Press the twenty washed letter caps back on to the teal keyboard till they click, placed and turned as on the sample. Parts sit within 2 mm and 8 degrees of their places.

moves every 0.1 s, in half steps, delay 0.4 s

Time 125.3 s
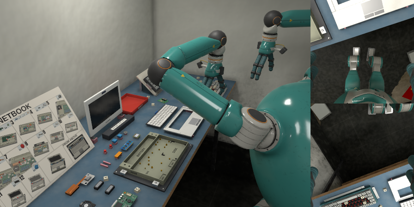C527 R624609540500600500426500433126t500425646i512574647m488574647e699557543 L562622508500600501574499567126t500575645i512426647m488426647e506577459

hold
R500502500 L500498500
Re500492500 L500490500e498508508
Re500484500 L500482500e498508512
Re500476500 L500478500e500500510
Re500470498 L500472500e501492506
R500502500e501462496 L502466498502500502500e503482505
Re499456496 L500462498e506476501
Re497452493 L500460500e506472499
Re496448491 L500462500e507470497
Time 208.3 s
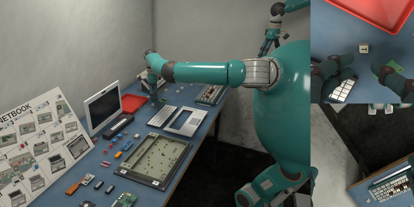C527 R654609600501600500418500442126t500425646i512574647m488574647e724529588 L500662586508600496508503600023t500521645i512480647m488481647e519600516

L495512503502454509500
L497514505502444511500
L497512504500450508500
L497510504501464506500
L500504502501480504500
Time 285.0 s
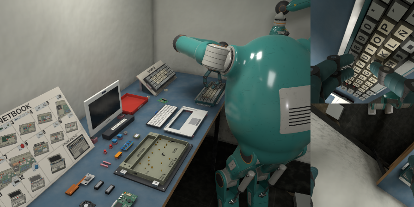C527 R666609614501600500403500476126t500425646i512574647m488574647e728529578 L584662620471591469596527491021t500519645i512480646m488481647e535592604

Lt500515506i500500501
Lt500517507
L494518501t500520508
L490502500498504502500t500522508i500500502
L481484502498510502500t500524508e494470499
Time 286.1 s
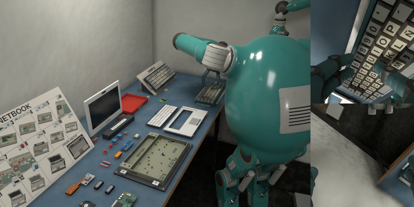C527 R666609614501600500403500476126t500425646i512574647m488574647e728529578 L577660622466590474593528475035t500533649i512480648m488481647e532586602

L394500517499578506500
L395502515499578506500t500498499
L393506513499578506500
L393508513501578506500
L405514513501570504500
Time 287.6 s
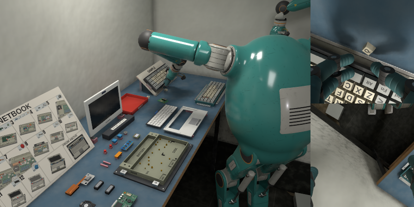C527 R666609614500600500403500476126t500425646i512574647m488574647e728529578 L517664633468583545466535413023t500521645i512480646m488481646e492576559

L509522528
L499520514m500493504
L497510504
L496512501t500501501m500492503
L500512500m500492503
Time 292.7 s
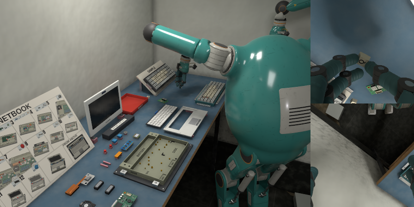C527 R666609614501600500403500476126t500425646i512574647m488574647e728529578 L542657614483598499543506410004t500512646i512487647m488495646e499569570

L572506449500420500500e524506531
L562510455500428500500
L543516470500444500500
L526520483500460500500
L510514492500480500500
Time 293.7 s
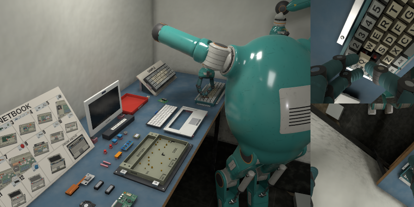C527 R666609614501600500403501476126t500425646i512574647m488574647e728529578 L570661593493598484600507499004t500512646i512487647m488495646e508573583

L500514502500512500500t500501500i500499500m500499500
L500510502500510500500t500502500i500498500m500497500
L500504502t500504500i500497500m500496500
Lt500505500i500496500m500495500
L500498500499500504500t500506500i500494500m500488501
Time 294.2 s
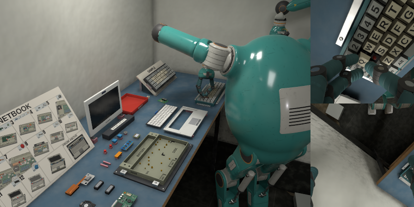C527 R666609614501600500403500476126t500425646i512574647m488574647e728529578 L570662594494598484600506497005t500513646i512487647m488495646e508573583

L497494505500502518500i500494500
L493490513502506531500i500498499
L496492511501504523500m500496500
hold
L498500498500500502500
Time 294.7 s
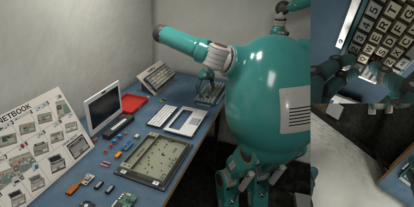C527 R666609614501600500403501476126t500425646i512574647m488574647e728529578 L570662594487598484599512493020t500520646i512480647m488484647e511574586

hold
L498500500
L488502500
L476506497
L482508498
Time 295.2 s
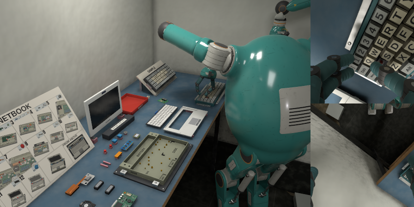C527 R666609614501600500403501476126t500425646i512574647m488574647e728529578 L569661595477596485597522491023t500520646i512481646m488481647e516573590

L494510499e500500500
L502524500t500501500e508508510
L502536500t500503501
L500530500t500508503
L496522499t500513506
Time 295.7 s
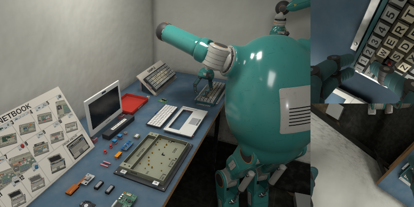C527 R666609614500600500403500476126t500425646i512574647m488574647e728529578 L566662595477596485597522491020t500518645i512481646m488481647e513573588

Lt500517507
Lt500520508
L494516499t500523509
L490500500500502502500t500525509
L482482500502504500500t500527509
L454474503504508499500t500526507
L423472509507512497500t500521504
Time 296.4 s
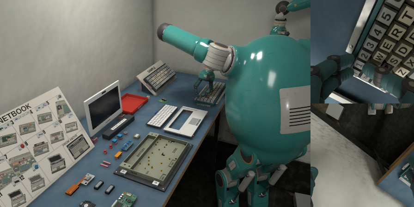C527 R666609614500600500403500476126t500425646i512574647m488574647e728529578 L567665595477596486597521491012t500509640i512480646m488481647e514574589

L396478511507518497500t500505501
L381486515509522498500t500488498e431482388
L377494514509522496500t500484497e440486382
L376496516509522496500t500487497e452492384
L378500516509522496500e463498390
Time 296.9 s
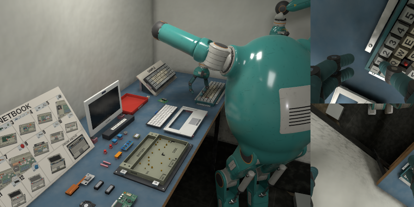C527 R666609614500600500403500476126t500425646i512574647m488574647e728529578 L553659597478597491597521484040t500538649i512481646m488481647e501569573

L378502516511522496500e475500401
L377506514509522496500
L378508516509522494500
L391514515509522494500
L410522512507520495500
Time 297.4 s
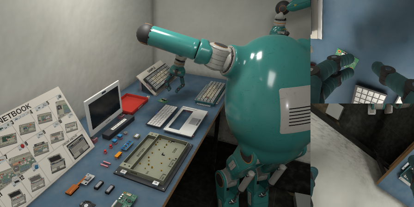C527 R666609614500600500403500476126t500425646i512574647m488574647e728529578 L519657602481598504592519467024t500522646i512481646m488481647e489567543

L443530507505514497500
L477532503504510499500
L494520501
hold
hold
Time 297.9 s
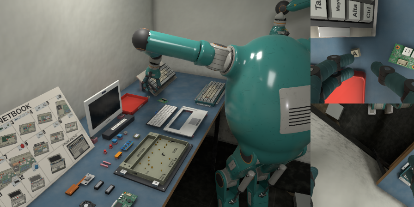C527 R666609614500600500403500476126t500425646i512574647m488574647e728528578 L491661607488598514586517451024t500521646i512480646m488481647e488569532

L485506522
L471512541
L479512532
L494510511
L498508500
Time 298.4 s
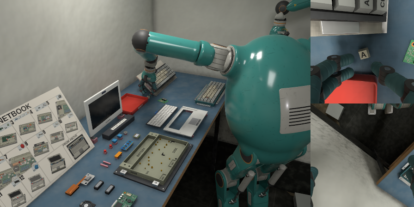C527 R666609614501600500403500476126t500425646i512574647m488574647e728528578 L489665607489598516584518449024t500521646i512480646m488481647e488570534

L501508496
L506506493
L512506490
L524506484
L533504478t500504501
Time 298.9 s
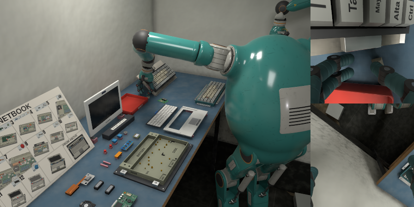C527 R666609614500600500403500476126t500425646i512574647m488574647e728528578 L485667613489598516584518449023t500520645i512480646m488481647e488571539

L536504475
L534504474t500505502
L530504471t500505502
L524502470t500502501
L517500475t500499499
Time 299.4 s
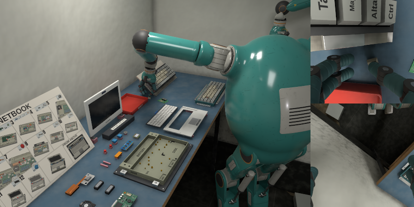C527 R666609614501600500403500476126t500425646i512574647m488574647e727528578 L490668610489598516584518449020t500518644i512480646m488481647e488571536

L512498480
L506494489
L501490496500502500500
L502492498498510498500
L505496497495522497500
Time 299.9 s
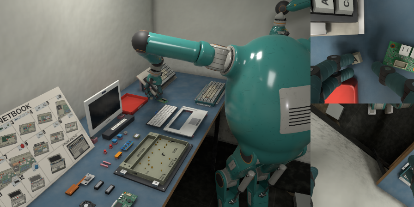C527 R666609614501600500403500476126t500425646i512574647m488574647e728528578 L497668602489598516584518449024t500521646i512480646m488481647e487570531

L505498497491534496500
L505500495489544494500
L506500493487552495500e502494511
L507498493486556497500
L507498495486554497500
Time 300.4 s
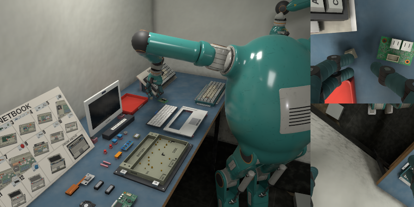C527 R666609614501600500403500476126t500425646i512574647m488574647e728528578 L498666600492599515578515439023t500521645i512480646m488481647e488570529

L507500493488548498500
L505500497490536500500
L502500498494526501500
L502500498496514501500
hold
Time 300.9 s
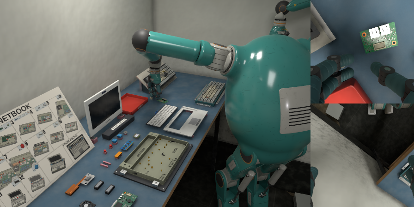C527 R666609614501600500403500476126t500425646i512574647m488574647e728528578 L500666599500600504540504408023t500521645i512480646m488481647e488569533

L500500500500500500500
hold
L500498500
L500490500502496500500
L498482502502490500500
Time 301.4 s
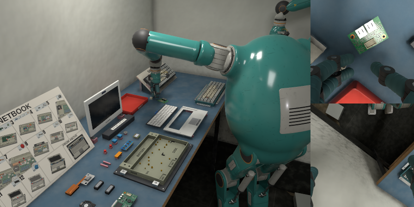C527 R666609614501600500403500476126t500425646i512574647m488574647e728528578 L501666598500600500524500403023t500521645i512480646m488481647e488569534

L493476507506474499500
L485476513510458500500
L476484520514446501500
L468496526516438503500
L473512521515438505500
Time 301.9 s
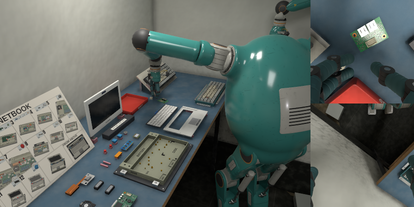C527 R666609614501600500403500476126t500425646i512574647m488574647e728528578 L501663598500600501530501405023t500521645i512480646m488481647e488569533

L484524517513446505500
L492524509509458504500
L498518502507470504500
L500510498504484503500e501496504
hold
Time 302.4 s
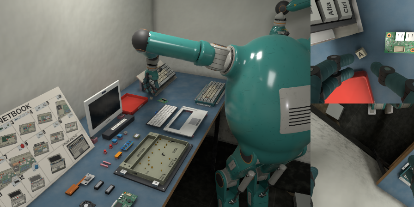C527 R666609614501600500403500476126t500425646i512574647m488574647e728528578 L494663605493599514577514438023t500521645i512480646m488481647e488569531

hold
L500502500
L497500504
L484502517
L474506527
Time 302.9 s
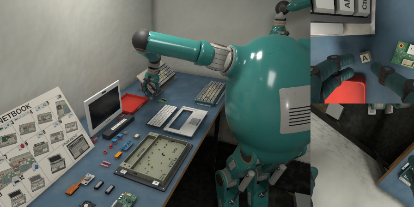C527 R666609614501600500403500476126t500425646i512574647m488574647e727528578 L493665605489598516585517450023t500521645i512480646m488481647e488569532

L481512521
L494512507
L498508500
L500508498
L503508496t500501501
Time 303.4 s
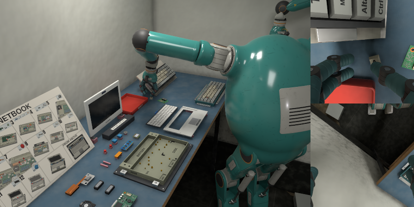C527 R666609614501600500403501476126t500425646i512574647m488574647e727528578 L490667609490598516585517449023t500521645i512480646m488481647e488570536

L506506491
L511506486t500503502
L516504481t500505502
L519504477t500506503
L521506478t500507503
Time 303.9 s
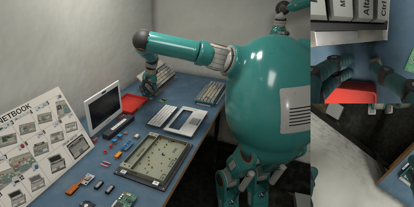C527 R666609614500600500403500476126t500425646i512574647m488574647e727528578 L490668609490598516585517450020t500518644i512480646m488481647e488570536

L518506481t500507503
L513504484t500508503
L506500489500500500500
L503494495500502500500t500508502
L503494496498510500500
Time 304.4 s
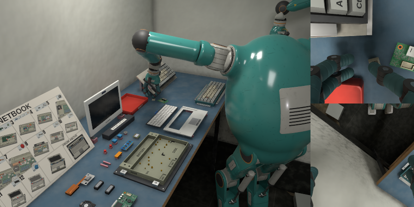C527 R666609614500600500403500476126t500425646i512574647m488574647e727528578 L495668604489598516585517449020t500518645i512480646m488481647e488570532

L503496496496522497500
L503498495493534496500t500497499
L505498495489544496500t500495498
L507500495487552495500
L507500493487556495500
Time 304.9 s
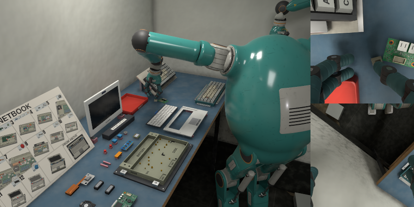C527 R666609614501600500403501476126t500425646i512574647m488574647e727528578 L497666602491598515582516445028t500525647i512480646m488481647e488569531

L507498493486552497500t500499500
L507498495488548500500e502498519
L505500495490536500500
L503500496494526501500
hold
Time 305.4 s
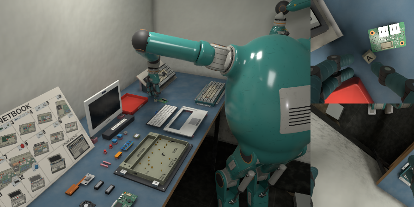C527 R666609614501600500403500476126t500425646i512574647m488574647e727528578 L498666600500600505545505411023t500521645i512480646m488481647e488570533

L500500500498504500500
hold
hold
L500514500500502500500t500496500i500504500m500504500
L500528498500506500500t500495500m500505500
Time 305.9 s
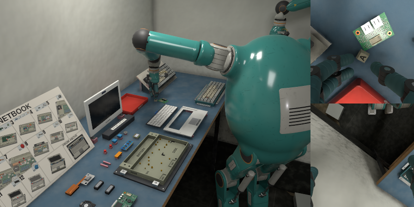C527 R666609614501600500403500476126t500425646i512574647m488574647e728529578 L499666599500600500526500403023t500521645i512480646m488481647e488569535

L500526500t500495500i500504500m500505500
L500516500t500495500i500505500m500505500
L500508500t500495500m500505500
Lt500495500i500504500m500505500
Lt500499500i500502500m500505500
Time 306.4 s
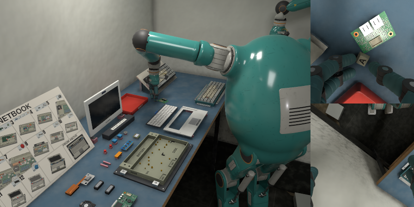C527 R666609614501600500403500476126t500425646i512574647m488574647e728529578 L499670599500600500523500403015t500516645i512484646m488485647e488571537

Li500500499m500505500
L500506500m500505500
Lt500498500i500501500m500501500
L500502498t500496499i500503500
L502486498500498500500m500501499
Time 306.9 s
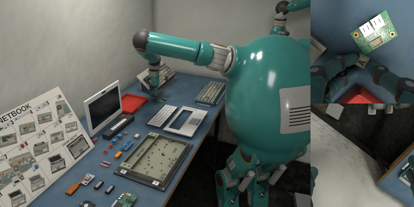C527 R666609614500600500403500476126t500425646i512574647m488574647e728529578 L499671599500600500523500403008t500513646i512486647m488491647e488571537

L508466500500492500500m500502499
L535450497500478500500i500504499
L566446495500462500500
L595460493500452500500e505484507
L614476493500446500500e506488530
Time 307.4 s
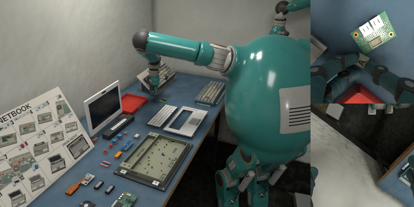C527 R666609614501600500403501476126t500425646i512574647m488574647e728529578 L500667599500600500526500403005t500512646i512486647m488493646e488570536

L620488492500442500500e507494546
L622494490500440500500e510496561
L622496490500440500500e517494577
L622498490500440500500e526496593
L622500490500440500500e536500603
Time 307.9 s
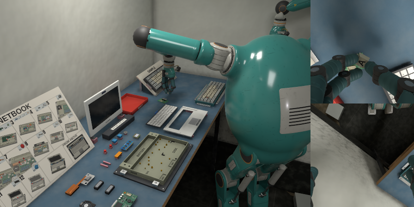C527 R666609614501600500403501476126t500425646i512574647m488574647e727528578 L526658597500600500565500424005t500512646i512486647m488494646e489567540

L620502490500442500500e545504609
L608508491500446500500e552510605
L593512492500452498500e557514591
L564516495500462498500
L533522497500474500500
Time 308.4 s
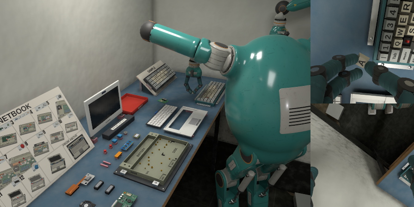C527 R666609614501600500403501476126t500425646i512574647m488574647e727528578 L560657594499600500595501469005t500512646i512486647m488494646e498566566

L512514500500486500500
hold
L500500500
hold
Lt500499500i500503499
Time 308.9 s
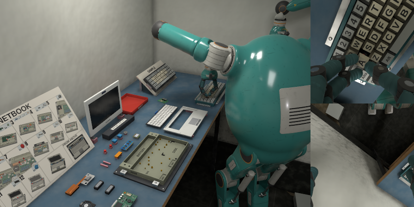C527 R666609614501600500403501476126t500425646i512574647m488574647e727528578 L575661592499600500600501499005t500512646i512487647m488494646e508570582

L500508500500508500500i500501500
L500514500500514500500t500501500i500499500m500499500
L500510500500510500500t500502500i500498500m500497500
Lt500504500i500496500m500496500
Lt500504499i500495500m500495500
L498500502500500502500t500506499i500491500m500490500
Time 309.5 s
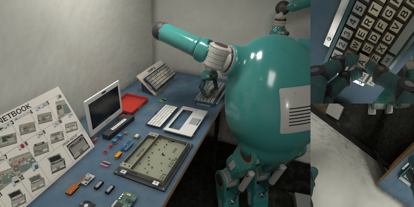C527 R666609614501600500403500476126t500425646i512574647m488574647e727528578 L575663592500600500600500495006t500513646i512486647m488494646e508571583

L494494507502500519500i500491500m500491501
L491490513503500533500t500503500i500493500m500493501
L494492509501500525500i500501500
L497496504m500498500
Li500504500
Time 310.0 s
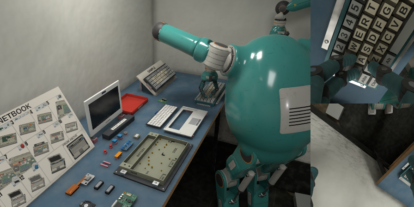C527 R666609614501600500403500476126t500425646i512574647m488574647e727528578 L575663592499600500600501492015t500517645i512482647m488488646e508572583

hold
L498500500
L488502498
L478504498
L484508499
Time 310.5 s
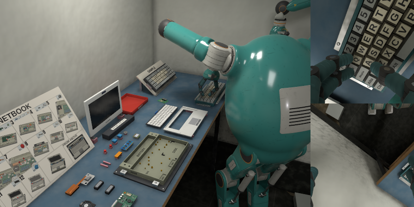C527 R666609614501600500403501476126t500425646i512574647m488574647e727528578 L573662594483599501598517492023t500520645i512479647m488481647e516570590

L496510499
L502522498e506510509
L502534498e509518514
L498532500t500504502
Lt500509505
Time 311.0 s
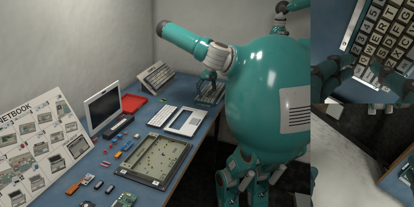C527 R666609614501600500403500476126t500425646i512574647m488574647e727528578 L570662594484599501598516492022t500520645i512480647m488481647e513570587

Lt500512507
Lt500514507
L487522502t500516508
L487514502499496504500t500517508
L487502502500490502500t500519509
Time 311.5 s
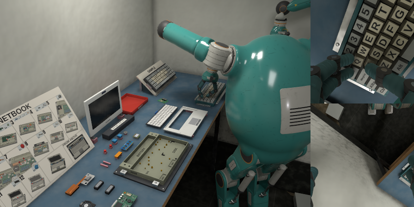C527 R666609613500600500403500476126t500425646i512574647m488574647e727528578 L572664593485599502599515492015t500512640i512480647m488480647e514571588

L491488506498476498500t500519508
L491474513499460494500t500517506
L491464525502448490500
L485462532504444489500t500495497
L483468533505446487500t500489496e470480457
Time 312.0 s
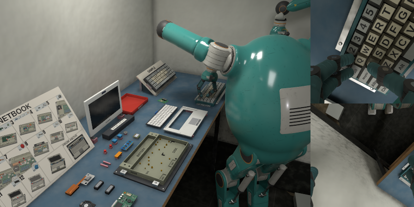C527 R666609614501600500403501476126t500425646i512574647m488574647e727528578 L571663593485599500599515497022t500519646i512480647m488480647e512570586

L485476534506452489500t500489496
L488484528506462493500
L492490519503474495500
L494494507500486498500
L498498502500496500500
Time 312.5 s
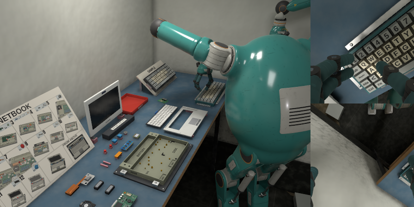C527 R666609614500600500403500476126t500425646i512574647m488574647e728528578 L567654601497600498590504544027t500525647i512480647m488480647e504565576

hold
hold
L501510486495500503500t500504500i500496500m500496500
L502520470489500506500t500511500i500488500m500489500
L504528458483502511500i500489500m500489500
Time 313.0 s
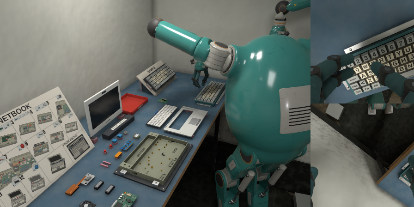C527 R666609614501600500403500476126t500425646i512574647m488574647e728528578 L566652604500600500581500558024t500521646i512480647m488480647e503565574

L506532452479502514500
L504530462482500511500
L501526476486500507500
hold
L500504498498500502500
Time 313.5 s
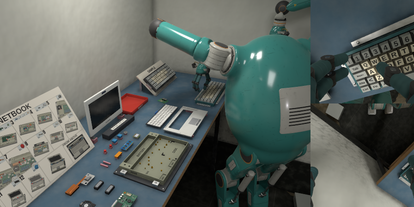C527 R666609614501600500403501476126t500425646i512574647m488574647e727528578 L566657596492599488581513557044t500531646i512470647m488470647e506568579

Le505494503
hold
hold
L492504490500490500500
L485508483500480500500
